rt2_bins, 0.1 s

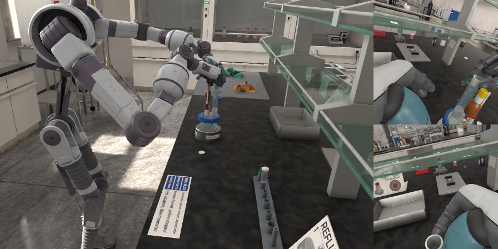R 698 13 1106, 39 53 -75, 80 -60 0, 16, tips 22 30 153, 23 79 155, 9 55 79. L 701 209 1085, -40 -65 -65, -85 53 -1, 119, tips 21 14 152, 30 -130 154, 6 -130 154. Base. Camera 364 -1474 1512, 11 92 -39, 99 -11 3

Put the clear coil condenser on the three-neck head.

0 127 120 135 128 128 128 203 128 125 128 127 133 128 128 128 131 128 128 128 128 128 128 0 128 128 128 128 128 128 128 128 128 128 128 128
